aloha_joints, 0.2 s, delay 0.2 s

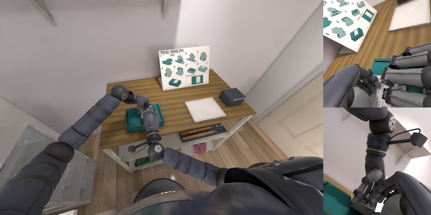R joints 5 14 -55 113 109 60 -106, 495 -24 929, 82 -3 -57, 57 -1 82, 24, tips 15 24 125, 22 63 125, 3 62 125, -13 62 121, -28 64 110. L joints 51 18 -55 90 52 -74 6, 547 -14 902, -11 1 -99, -64 76 7, 39, tips 15 -17 124, 21 -72 125, 4 -71 124, -13 -74 121, -28 -77 109. Torso joints 716. Base. Head -14 50. Camera 123 -18 1424, 63 -16 -76, -24 -97 0
[0.893, 0.309, -0.962, 1.568, 0.915, -1.286, 0.113, 0.41, 0.015, -0.017, 0.124, 0.021, -0.072, 0.125, 0.004, -0.071, 0.124, -0.013, -0.074, 0.121, -0.028, -0.077, 0.109, 0.094, 0.247, -0.953, 1.980, 1.901, 1.052, -1.846, 0.25, 0.015, 0.024, 0.125, 0.022, 0.063, 0.125, 0.003, 0.062, 0.125, -0.013, 0.062, 0.121, -0.028, 0.064, 0.110, 0.716, 0.000, 0.000, 0.000, -0.244, 0.872]

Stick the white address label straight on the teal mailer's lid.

[0.885, 0.306, -0.970, 1.551, 0.918, -1.283, 0.106, 0.45, 0.016, -0.019, 0.124, 0.021, -0.077, 0.126, 0.004, -0.081, 0.127, -0.013, -0.076, 0.122, -0.028, -0.077, 0.109, 0.086, 0.249, -0.956, 2.008, 1.906, 1.060, -1.868, 0.08, 0.014, 0.029, 0.124, 0.021, 0.063, 0.125, 0.003, 0.062, 0.125, -0.013, 0.062, 0.121, -0.028, 0.065, 0.110, 0.716, 0.000, 0.000, 0.000, -0.243, 0.872]
